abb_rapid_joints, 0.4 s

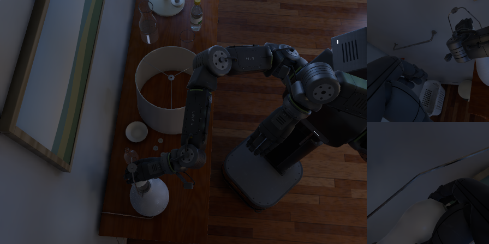R joints 120 24 -122 77 55 -70 81, 711 -218 528, 34 -33 -88, 84 -32 45, 56, tips 12 6 105, 18 75 105, 3 75 105, -11 70 102, -23 70 91. L joints 169 1 -123 72 -39 81 -127, 409 -45 761, 0 0 -100, -100 0 0, 81, tips 13 10 103, 18 -89 104, 3 -89 105, -11 -90 102, -24 -88 86. Torso joints 945. Camera 743 23 1554, -24 -27 -93, -76 65 1
T_ROB_R: MoveAbsJ [120.5,24.2,-122.4,76.8,55.1,-69.8,80.8], vmax, fine, tool0;
T_ROB_R: g_MoveTo 56.5;
T_ROB_R: Set_thumb [12.3,6.3,104.5];
T_ROB_R: Set_index [18.5,75.2,105.4];
T_ROB_R: Set_middle [3.1,75.4,105.4];
T_ROB_R: Set_ring [-11.1,69.7,102.2];
T_ROB_R: Set_little [-23.1,70.0,91.3];
T_ROB_L: MoveAbsJ [169.4,0.9,-122.9,71.5,-39.4,80.9,-126.8], vmax, fine, tool0;
T_ROB_L: g_MoveTo 80.6;
T_ROB_L: Set_thumb [12.6,10.3,103.3];
T_ROB_L: Set_index [17.8,-89.0,104.3];
T_ROB_L: Set_middle [3.3,-89.5,105.3];
T_ROB_L: Set_ring [-10.6,-90.1,102.1];
T_ROB_L: Set_little [-23.7,-87.8,85.8];
Set_torso [945.1];

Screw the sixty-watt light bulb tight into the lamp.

T_ROB_R: MoveAbsJ [118.1,9.9,-128.8,59.1,65.5,-82.4,86.7], vmax, fine, tool0;
T_ROB_R: g_MoveTo 41.4;
T_ROB_R: Set_thumb [13.6,19.5,103.7];
T_ROB_R: Set_index [17.8,65.2,105.4];
T_ROB_R: Set_middle [3.3,70.3,105.2];
T_ROB_R: Set_ring [-10.9,68.3,102.2];
T_ROB_R: Set_little [-23.2,70.0,91.2];
T_ROB_L: MoveAbsJ [169.4,1.0,-122.9,71.6,-39.4,80.8,-126.8], vmax, fine, tool0;
